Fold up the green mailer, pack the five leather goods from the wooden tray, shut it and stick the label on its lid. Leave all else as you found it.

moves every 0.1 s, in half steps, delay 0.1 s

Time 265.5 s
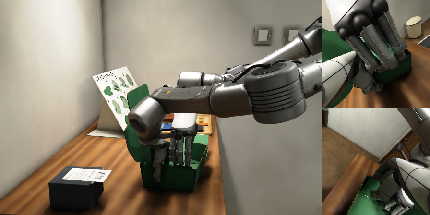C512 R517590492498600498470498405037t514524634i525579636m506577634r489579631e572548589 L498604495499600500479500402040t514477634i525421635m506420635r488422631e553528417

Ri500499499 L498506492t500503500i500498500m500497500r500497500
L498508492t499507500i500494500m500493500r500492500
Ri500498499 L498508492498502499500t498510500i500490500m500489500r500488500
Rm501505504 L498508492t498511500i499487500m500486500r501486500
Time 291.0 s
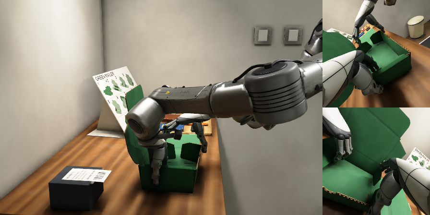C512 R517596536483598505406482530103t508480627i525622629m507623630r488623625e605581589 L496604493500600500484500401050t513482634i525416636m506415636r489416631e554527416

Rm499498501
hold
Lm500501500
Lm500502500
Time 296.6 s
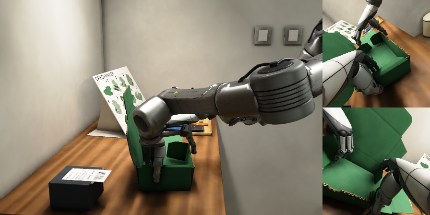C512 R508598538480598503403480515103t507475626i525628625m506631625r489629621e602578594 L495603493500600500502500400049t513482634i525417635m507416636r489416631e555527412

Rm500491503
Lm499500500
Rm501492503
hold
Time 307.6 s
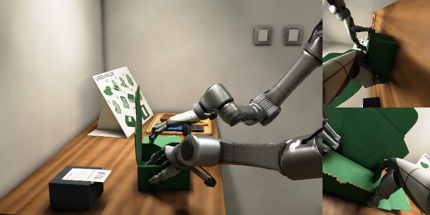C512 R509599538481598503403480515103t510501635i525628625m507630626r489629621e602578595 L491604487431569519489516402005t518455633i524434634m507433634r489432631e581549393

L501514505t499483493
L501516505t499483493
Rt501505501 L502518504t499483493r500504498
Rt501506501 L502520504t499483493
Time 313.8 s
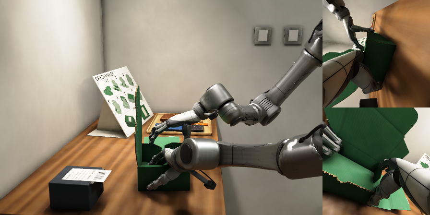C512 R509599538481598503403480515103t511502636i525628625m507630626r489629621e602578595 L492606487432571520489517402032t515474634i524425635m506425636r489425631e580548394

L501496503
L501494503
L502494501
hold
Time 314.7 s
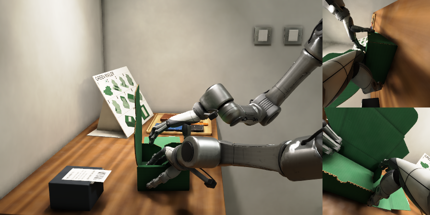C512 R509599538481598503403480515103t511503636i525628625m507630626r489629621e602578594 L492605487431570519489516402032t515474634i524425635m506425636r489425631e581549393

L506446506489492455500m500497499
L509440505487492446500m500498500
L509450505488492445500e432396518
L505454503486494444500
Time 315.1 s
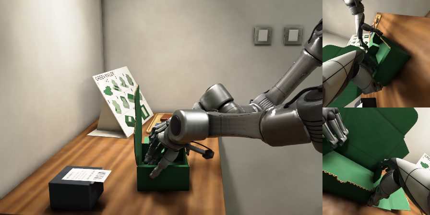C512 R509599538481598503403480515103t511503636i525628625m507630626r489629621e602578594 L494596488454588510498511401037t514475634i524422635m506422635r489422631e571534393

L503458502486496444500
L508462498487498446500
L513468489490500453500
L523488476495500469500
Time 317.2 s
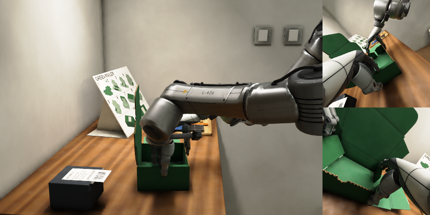C512 R509599538481598503403480515103t511504636i525628625m507630626r489629621e602578595 L500592481499596529504529404037t514476634i525424635m507421636r489422631e568529395

L502526504563500504500m500501500e533604535
L501522505557498501500i499503499e523592548
L501516510546500501500i499506499e514578556
L499506518i499506499e503544543
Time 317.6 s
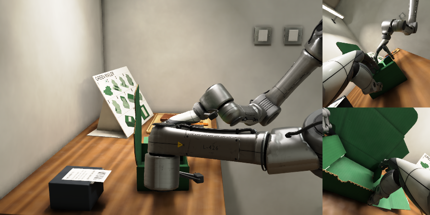C512 R509599538481598503403480515103t511504636i525628625m507629626r489629621e602578595 L500595482497573568503568427039t514476634i526417637m507423635r489422631e576550400

L495498525498500499500i500503499e492510521
L489488526484500500500e484484504
L488486525478498499500
Rt501505501 L484488523475498499500t500499501
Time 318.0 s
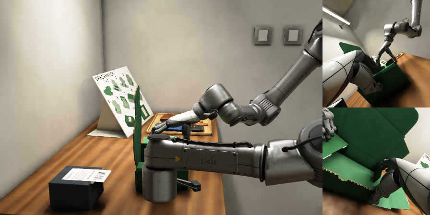C512 R508599538481598503403481515103t511506636i525628625m506630626r489629621e602578595 L499595486497570572502572430038t514477634i525423635m507422636r489422631e575554405

Rt501505501 L485494522470500499500
Rt501505501 L490500522459500499500
Rt501506501 L497506521450500499500t501496500
L501512519445500499500t501495499
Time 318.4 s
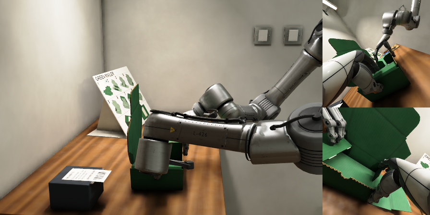C512 R508599538481598503403481515103t511508637i525628625m506629626r489629621e602578594 L495595489498585553503553415041t514479635i525422635m507422636r489422631e569545404

Rt501506500 L502518517443500499500e451428520
L503526515445500499500t501496499m500502499e454438531
L501532510453500498500m499504499
L501526505470500499500t500496499i500502500m500501500r500502500
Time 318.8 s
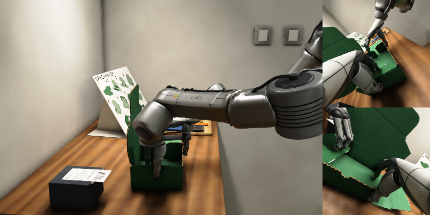C512 R509599538481598503403481515102t512510637i525628625m507630626r489629621e602578594 L495598492499599516504517401039t514476634i525422635m507419635r489422631e560530407

Lt500502500i500501500m500502500r499500500
hold
Li500499500
Rt501506501 Lm500502500
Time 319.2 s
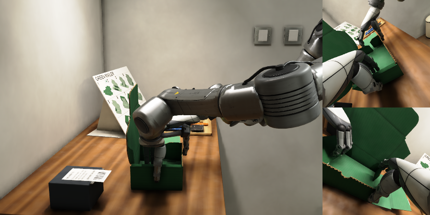C512 R509599538481598503403480515102t512510637i525628625m507629626r489629621e602578594 L495601492500600504504504400037t514475634i525423635m507421635r488422631e557528410

L501500498499500502500t500499500m500500501r501501500
Rt501507501 L500504493498500515500t501496500m500499500r501504500
Rt501507500 L499508486501500531500
L498508483507500541500m500501499r500499500
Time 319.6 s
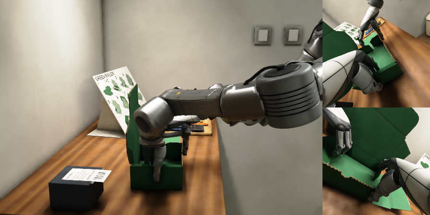C512 R509599538481598503403481515102t512511637i525628625m507629626r489629621e602578594 L495602491495600503504503400037t514475634i525422635m507420636r489422631e558528408

L498506483511502545500t500497501m500501500
L501504487513504549500
L502504492513506549500t500499500
L502504497512506546500t500492497i499507499m500503499r500501500
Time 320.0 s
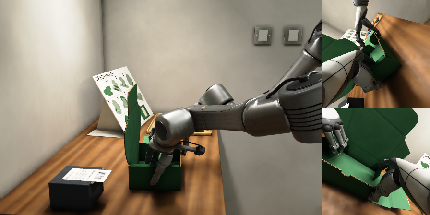C512 R509599538481598503403481515099t512513637i525628625m507630626r489629621e602578594 L493603488464593509500510401034t515471635i525421635m507420636r489421631e567532398

L501504498509504544500t502478492i498515497m500507498r500503499
L503504499507504541500t504466485i498522493m499511496r500505499
L501504498505504535500t503471486i498520493m499510497r500505499
L502502501503502523500t501481491i499515495m500508498r500504500
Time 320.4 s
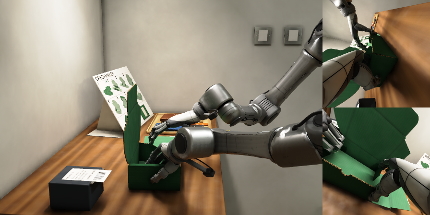C512 R509599538481598503403481515099t512513637i525628625m507630626r489629621e602578594 L492603487438576517492515402006t519452628i524432633m506428633r489424630e578545393

L501500503t500484493r500503500
Lt500485494i498515496r500503500
Lt499488496i498512497m500506499
Lt499494499i499508499m500503500r500502500
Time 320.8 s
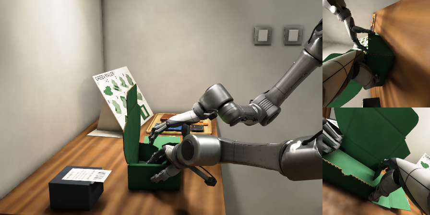C512 R508599538481598503403481515099t512513637i525628625m506630626r489629621e602578594 L492604487431570519490516402004t519451629i525432634m507430634r489427631e582549393

Lt498500500i500504499m500501500r500501500
Lt498503501i500502499m500500499
L501496503t497506502i500500499m500499500r499500500
Lt498505502i500501500m500501500
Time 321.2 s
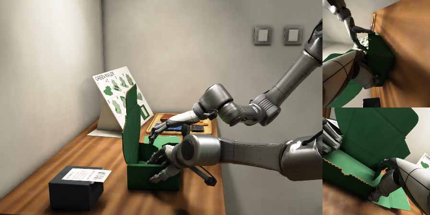C512 R508599538481598503403481515099t512514637i525628625m507630626r489629621e602578594 L492603487431570519490516402007t518454630i524432634m507430634r489428631e582550393

Lt499504502i500500501m500501501
Lt498511502i500499501r500502500
Li500499501
hold
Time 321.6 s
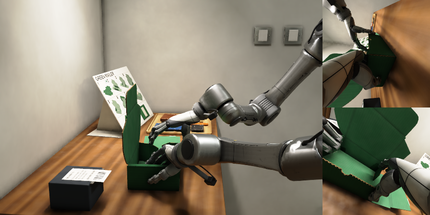C512 R508599538481598503403481515099t512514637i525628625m507630626r489629621e602578594 L492603488431570519490516402016t517462633i525430635m507429635r488428631e582550393

Lr501502500
hold
Rt497482497m500500501 Lm499502500
Rt496473495m500500501
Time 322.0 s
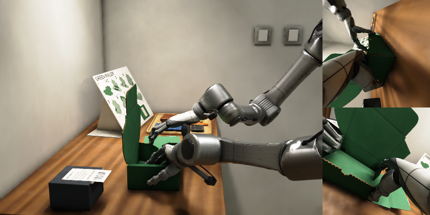C512 R508599538481598503403481515099t512513637i525628625m507630626r489629621e602578594 L492603488431570519490516402023t515469634i525430636m507429635r489428632e582550393

Rt497478496m500499500 Lr500502499
Rt500499500m500498500 Li500501499
Rt502511503
Rt502512502 Lr500499500
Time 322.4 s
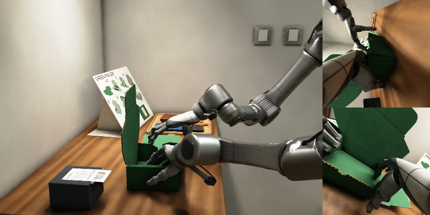C512 R508599538481598503403481515103t509494634i525628625m507633624r489629621e602578594 L491603487431570519490516402023t515469634i525429636m506430636r489430631e582550393

Rt501507501 Lm501501499
hold
hold
hold
Lt499504500i500497500m500497500r500496500
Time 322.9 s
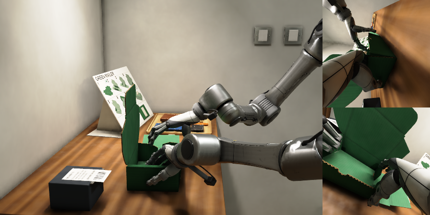C512 R509599538482598503403481515103t511503636i525628625m507633624r489629621e602578594 L491603487431570518490516402023t515469634i525429635m507430635r489429631e582550393

Lt499505500i500495500m500495500r500495500
Lm500495500
Li500498500
L498500503500502500500
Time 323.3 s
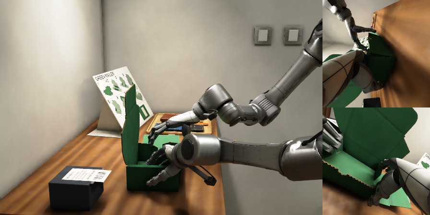C512 R509599538482598503403481515103t511503636i525628625m507633624r489629621e602578594 L491603487431570519490516402033t515473634i525424635m507425635r489425631e582550393

L493502505500506500500m500501500
L487500506500508500500
L485500505500508500500i500501500
L485500505500508500500
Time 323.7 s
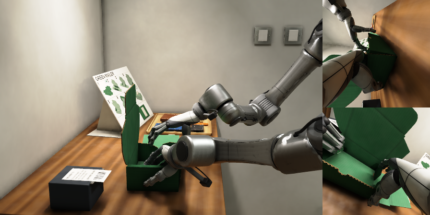C512 R509599538482598503403481515103t511503636i525628625m507633624r489629621e602578594 L489604488432570522486516402033t515474634i525423635m507425635r489424631e578545394

L485500505500508500500i500502500
L487500502
hold
L502498501i500502499
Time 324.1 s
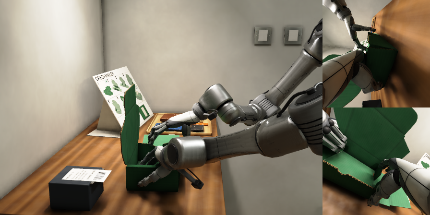C512 R508599538482598503403481515103t511503636i525628625m507633624r489629621e602578594 L486604489432569525481516403033t515474634i525424636m507425635r489424631e570535396

Li500503499
hold
hold
hold
L505498503
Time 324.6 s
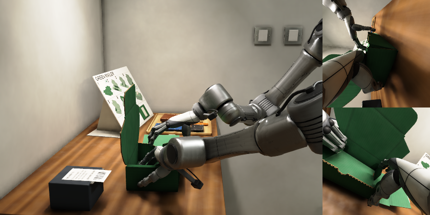C512 R508599538482598503403481515103t511503636i525628625m507633624r489629621e602578594 L486604489433570525481516403032t515474634i525425635m507425635r489424631e569534396

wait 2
Li499502500
hold
Rt497480495
Rt497481495 Li500502500
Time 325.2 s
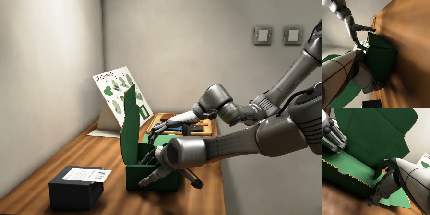C512 R509599538482598503403481515103t510502636i525628625m507633624r489629621e602578594 L486604489433570525481516403032t515474634i524426635m507425635r489424631e570535396

Rt498485496
hold
Li500501500
hold
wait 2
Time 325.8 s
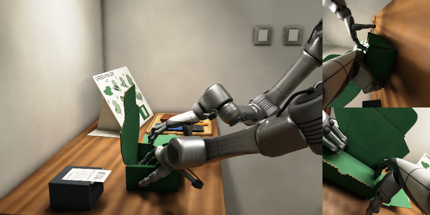C512 R509599538482598503403481515103t508484631i525628625m507633624r489629621e602578594 L486604489433570525481516403032t515474634i525426636m507425635r489424631e570535396

Li501501500
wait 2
L504498498t501497500i500501500m500503500r500503500
L501498494t501495500m500505500r500504500
L500498496499502502500r500504500
Lt501496500m499500500r500504500
Lt501497501m500499500r500504500
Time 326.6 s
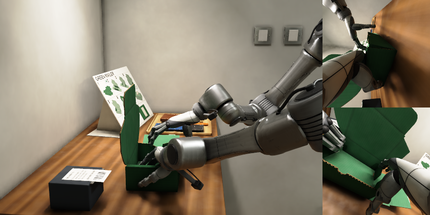C512 R509599538482598503403481515103t508484631i525628625m507633624r489629621e602578594 L486604488432569525481516403026t515469634i525425636m507428636r489428631e569533395

Lt501497501r500504500
Lt501496500r500504500
Lt501494500r500499500
Lt501494500
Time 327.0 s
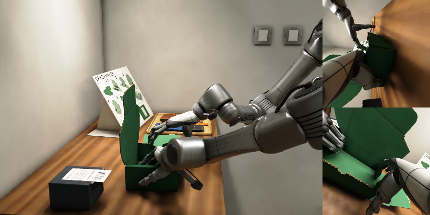C512 R509599538482598503403481515103t508484631i525628625m507633624r489629621e602578594 L486604488432569525480516403023t516465635i525426636m507427636r489432631e569532395

Lt501495500
Lt500499499i499503499m500501499
Lt501493497i499507498m500503499r500501500
Lt501487495i499510498m499504499
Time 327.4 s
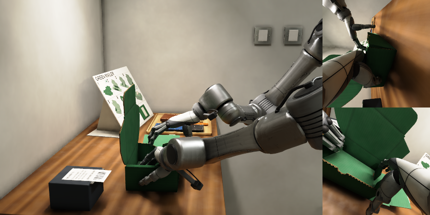C512 R508599538482598503403481515103t508484631i525628625m507633624r489629621e602578594 L486604488432569525480516403018t517461635i525426636m507427635r489430631e569532395

Lt501483494i499510498m499505499r500502499
Lt501485495r500502499
Lt500489496
Rt501506502 Lt500489496m500502499
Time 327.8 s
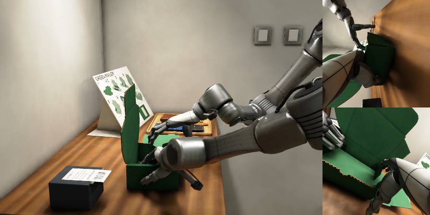C512 R508599538482598503403481515103t508484631i525628625m506633624r489629621e602578594 L486604488432569525481516403006t518455633i524433634m506432634r489431631e569532395

Rt502515503 Lt499489496
Rt503521504 Lt499489496
Rt502514503 Lt499489496
Rt501506501 Lt499489496m500502499
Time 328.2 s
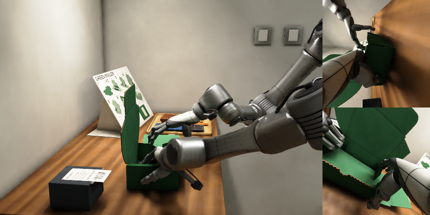C512 R508599538482598503403481515103t510501634i525628625m506633624r489629621e602578594 L486604488432569525481516403006t518455633i524433634m506432634r489431631e569532395

Lt499489496
Lt499489496
Rt500499500 Lt498489496
Lt498489496m500503499
Lt498489496
Lt498489496r500502499
Lt498489496
Lt497489496i500504499
Rt498484497 Lt497489496
Rt499492499 Lt497489496
Rt500499499 Lt497489496
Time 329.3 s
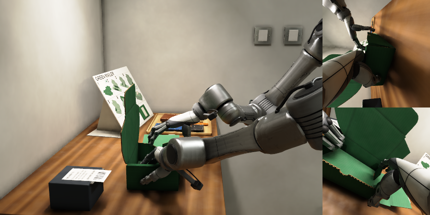C512 R508599538482598503403481516103t510499635i525628625m506633624r489629621e602578594 L486604488432569525480516403006t518455633i525433634m506432634r489431630e569532395

Rt502512502 Lt497489496m500503499
Rt501509501 Lt497489496
Lt496489496
Rt500501500 Lt496489496
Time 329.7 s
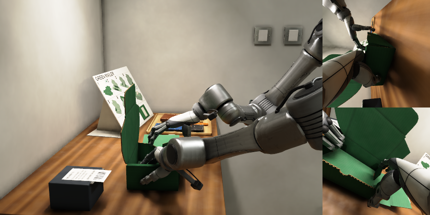C512 R508599538482598503403481516103t511503635i525628625m506633624r489629621e602578594 L486604488432569525481516403006t518455633i525433634m506432634r489431630e569532395

Rt500499500 Lt496489496
Lt496489496
Lt496489496m500504499
Lt496489496
Lt495489496
Lt495489496m500504498
Rt498485497 Lt495489496
Rt499493499 Lt495489495
Rt500498499 Lt495489495
Rt502515503 Lt495489496
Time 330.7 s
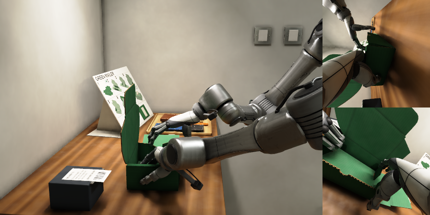C512 R508599538482598503403481516103t509494633i525628625m506633624r489629621e602578594 L486604488432569525480516403005t518455633i525434634m506433634r489431630e569532395

Rt503520504 Lt495489496
Lt495489496
Rt502510501 Lt495489496
Rt500503500 Lt495489496
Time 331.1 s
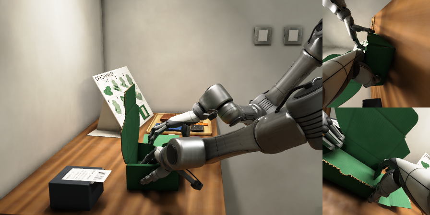C512 R508599538482598503403481516102t512512637i525628625m506633624r489629621e602578594 L486604488432569525480516403005t518455633i525434634m506433634r489431630e569532395

Rt499494499 Lt495489496
Lt495489496i500503499
Lt495489496
Rt500499500 Lt495489496
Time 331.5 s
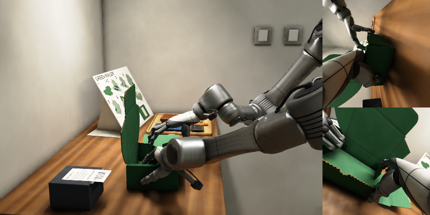C512 R509599538482598503403481515103t511509637i525628625m506633624r489629621e602578594 L486604488432569525480516403005t518455633i525434634m506433634r489431630e569532395

Lt495489496
R501502498499506497500 Lt495489496m500505498
R499502490499516497500 Lt495489496
R496502484499524497500e479496460 Lt495489496
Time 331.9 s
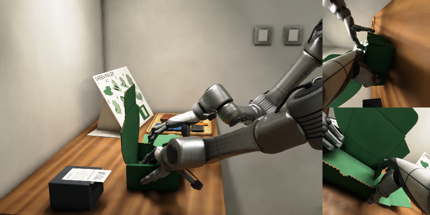C512 R508599538482598503404481519103t511508637i525628625m507633624r489629621e602578594 L486604488432569525480516403005t518455633i525434634m507433634r489431630e569532395

R496502484499528497500e469486466 Lt495489496
R495502485499526497500e469482470 Lt495489496
R494502487499522497500e476488465 Lt495489496
R494502490499520497500t500499500e483494465 Lt495489496
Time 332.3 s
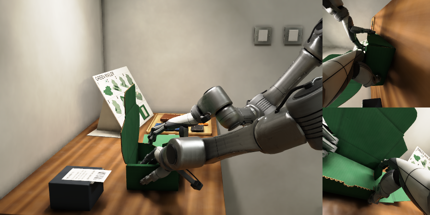C512 R507599534483598506409482536103t511507637i525628625m507634624r489629621e597577586 L486604488432569525480516403005t518455633i525433634m507433634r489431630e569532396

R496502491499518497500 Lt495489496i500503500
R499502495499512497500t500501500 Lt495489496
Lt495489496
R502500501498502499500 L505496503t495489496
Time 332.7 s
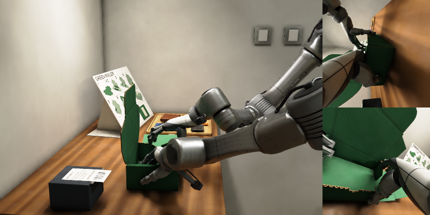C512 R506600532484598508413482546103t511506636i525628625m507634624r489629621e595576580 L486604488432569525480516403005t518455633i526434635m507433634r489431630e569532396

Lt495488496
Lt495488495m500506497
Lt495488495
Lt495488495
Lt495488496
Lt495488496
Lt495488496
Lt495488495
Lt495488495i499504499
Lt495488495
Lt495488495
Lt495488495
Lt495488495
Lt495488495
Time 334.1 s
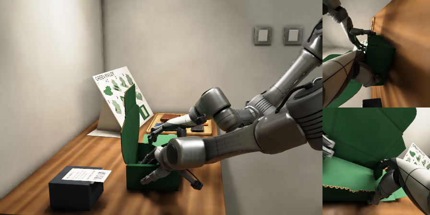C512 R506599532483598508413482546103t511506636i525628625m507634624r489629621e595576580 L486604488432569525480516403005t518455634i525434635m507433634r489431630e569532395

Lt495488496
Lt495488496
Lt495488495m499506497
L503498502t495488495
L503502502t495488495
L503504502t495488495
L505506503t495488496
L505510503t495488496
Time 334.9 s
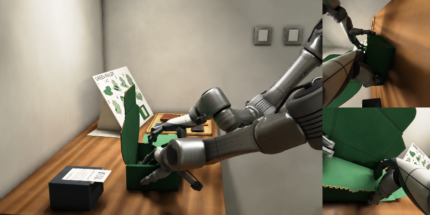C512 R506599532483598508413482546103t511506636i525628625m507634624r489629621e595576580 L486605488432569525480516403005t518455633i525434635m506433634r489431630e569532396

L505514503t495488496
Rt500501500 L503516502t495488495
R499502502t500499500 L503520502499500497500t495487495
Rt500498500 L503522502t495487495
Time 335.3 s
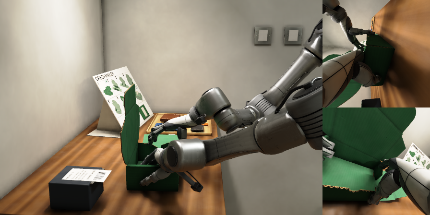C512 R506599532483598508413482546103t511506636i525628625m507633624r489629621e595576580 L486605488432569525480516403005t518455633i525434635m506434633r489432630e568533396

Rt500498500 Lt495487495
Rt500498500 Lt501485494i499506497m500503500r500500501
Lt501485494
Lt501485494i499506498
